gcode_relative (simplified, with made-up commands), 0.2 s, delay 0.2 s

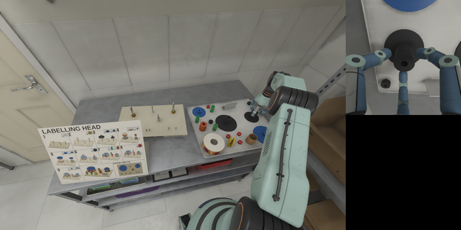R 510 -465 900, 0 0 -100, 46 89 0, 49, tips 0 -33 146, 28 16 147, -28 16 147. Base. Head -12 50. Camera 45 193 1564, 63 -14 -76, -21 -98 0

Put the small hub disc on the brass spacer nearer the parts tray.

G91 G1 X0.0 Y0.0 Z0.0 A0.0 B0.0 C0.0 S47.0
M100 (thumb) 0.0 1.8 -0.1
M100 (index) -2.5 -0.8 0.5
M100 (middle) 2.7 -1.0 0.0
